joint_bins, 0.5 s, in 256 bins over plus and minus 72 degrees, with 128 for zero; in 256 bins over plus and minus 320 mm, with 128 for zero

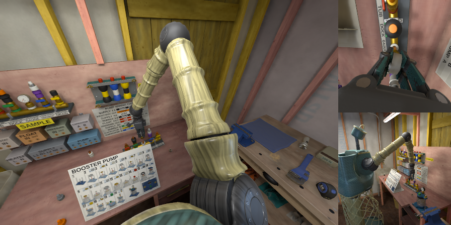R joints 134 28 3 108 -45 -32 -29, 682 -399 165, -2 -1 -100, 77 -64 -1, 19. Torso joints 756. Base. Head -49 35. Camera 108 -67 821, 53 -62 -58, -76 -65 0

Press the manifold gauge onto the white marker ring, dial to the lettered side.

122 132 133 126 117 127 105 1 128 128 128 128 128 128
